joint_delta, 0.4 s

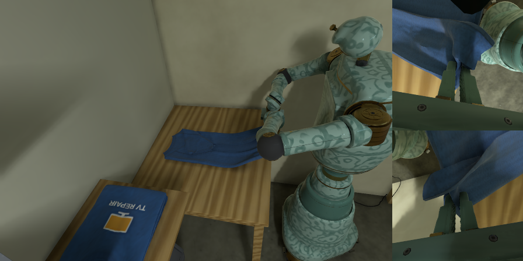R joints 58 31 -78 121 111 -142 50, 340 -137 140, 4 -21 -98, 100 -1 5, 9. L joints 90 23 -112 118 93 -78 32, 341 47 139, 5 -10 -99, -100 0 -5, 8. Torso joints 399. Base. Camera 370 950 1042, 27 -72 -64, -96 -25 -12

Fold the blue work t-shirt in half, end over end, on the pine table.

R618509437577591520594499 L566499513577544468572499
